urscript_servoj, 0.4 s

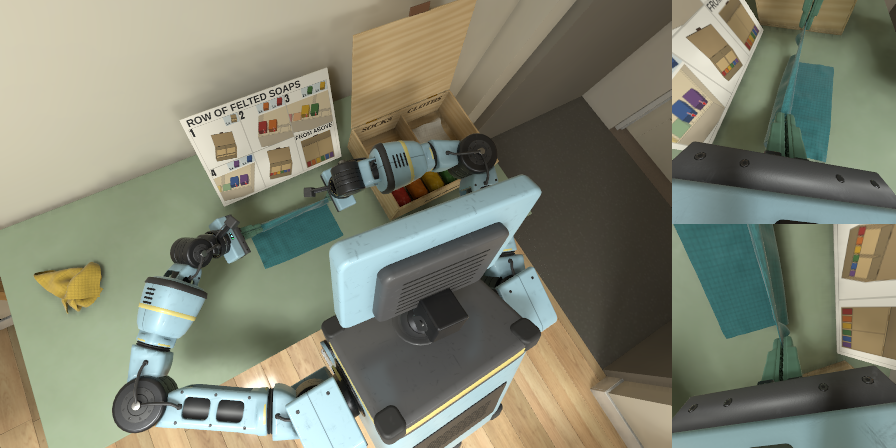R joints 136 20 -97 100 91 -84 -9, 521 -41 931, 22 0 -98, 98 -1 22, 2. L joints 124 63 -94 106 -53 51 116, 526 194 931, 13 -75 -64, -99 -3 -17, 2. Torso joints 341. Base. Camera 225 214 1868, 22 -23 -95, -48 -87 10
servoj([2.3707, 0.3456, -1.6843, 1.7470, 1.5812, -1.4631, -0.1652]) # right
rq_move(251) # right
servoj([2.1594, 1.1034, -1.6406, 1.8458, -0.9207, 0.8860, 2.0199]) # left
rq_move(251) # left
set_torso([0.341])
set_base([0.000, 0.000, 0.0000])

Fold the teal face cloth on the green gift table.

servoj([2.3908, 0.3640, -1.7334, 1.9529, 1.4588, -1.4297, 0.0378]) # right
rq_move(247) # right
servoj([2.2261, 1.1829, -1.7202, 2.0565, -1.2002, 0.8105, 2.2366]) # left
rq_move(247) # left
